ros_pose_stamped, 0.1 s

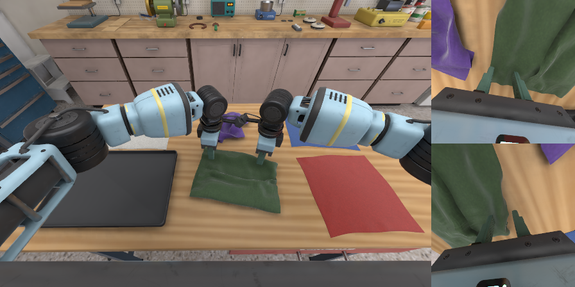R 520 -159 892, 0 -1 -100, 95 -30 0, 39. L 547 11 888, 0 -1 -100, -98 18 0, 39. Base. Head 0 49. Camera 169 0 1358, 66 0 -75, 0 -100 0
right_pose: {position: {x: 0.5205, y: -0.1589, z: 0.8921}, orientation: {x: 0.808, y: 0.590, z: -0.004, w: 0.004}}
right_gripper: {position: 0.0390}
left_pose: {position: {x: 0.5466, y: 0.0109, z: 0.8880}, orientation: {x: 0.642, y: -0.767, z: 0.003, w: 0.001}}
left_gripper: {position: 0.0394}
base: {forward: 0.0000, left: 0.0000, turn_left: 0.000}
head: {pan: -0.001, tilt: 0.849}

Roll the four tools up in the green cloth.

right_pose: {position: {x: 0.5209, y: -0.1546, z: 0.8832}, orientation: {x: 0.810, y: 0.587, z: -0.004, w: 0.004}}
right_gripper: {position: 0.0375}
left_pose: {position: {x: 0.5456, y: 0.0109, z: 0.8791}, orientation: {x: 0.642, y: -0.767, z: 0.003, w: 0.001}}
base: {forward: 0.0001, left: 0.0001, turn_left: 0.000}
